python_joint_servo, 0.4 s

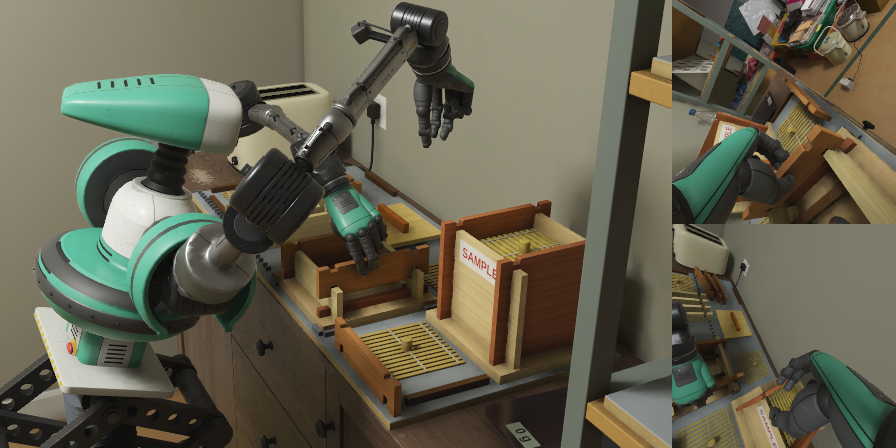R joints 11 133 44 83 140 -82 -8, 497 -248 379, -1 0 -100, 82 57 0, 31, tips 15 24 124, 24 70 125, 6 69 125, -10 40 66, -21 39 59. L joints 129 21 -88 113 92 -52 -1, 429 -144 117, 33 -4 -94, 6 100 -3, 7, tips 15 -35 124, 23 -58 126, 5 -58 125, -10 -40 66, -21 -39 60. Torso joints 98. Base. Camera -234 -1419 842, 39 82 -41, 90 -43 0
right.servo_j([0.184, 2.319, 0.775, 1.442, 2.450, -1.432, -0.142])
right.gripper.move(0.031)
right.move_thumb(0.015, 0.024, 0.124)
right.move_index(0.024, 0.070, 0.125)
right.move_middle(0.006, 0.069, 0.125)
right.move_ring(-0.010, 0.040, 0.066)
right.move_little(-0.021, 0.039, 0.059)
left.servo_j([2.255, 0.364, -1.539, 1.970, 1.599, -0.910, -0.016])
left.gripper.move(0.007)
left.move_thumb(0.015, -0.035, 0.124)
left.move_index(0.023, -0.058, 0.126)
left.move_middle(0.005, -0.058, 0.125)
left.move_ring(-0.010, -0.040, 0.066)
left.move_little(-0.021, -0.039, 0.060)
torso.move(0.098)
base.move(0.000, 0.000, 0.000)

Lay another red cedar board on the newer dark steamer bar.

right.servo_j([0.183, 2.318, 0.775, 1.443, 2.450, -1.431, -0.142])
right.move_ring(-0.010, 0.040, 0.065)
left.servo_j([2.229, 0.366, -1.575, 1.992, 1.543, -0.878, 0.011])
left.gripper.move(0.000)
left.move_thumb(0.016, -0.047, 0.120)
left.move_index(0.022, -0.051, 0.124)
left.move_middle(0.005, -0.052, 0.123)
left.move_ring(-0.010, -0.041, 0.066)
